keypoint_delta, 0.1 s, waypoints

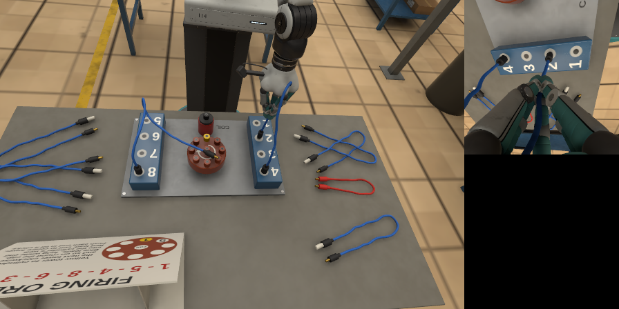R 174 536 500, 2 99 -11, 85 5 53, 2, tips 0 -9 151, 8 -3 151, 5 7 151, -5 8 151, -9 -4 152. Base. Camera 1537, 10 84 54, 99 -12 0

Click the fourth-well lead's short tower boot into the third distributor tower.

R499506499496499496508500504t500518490i480507490m487483490r512483489l522508489 B500500500
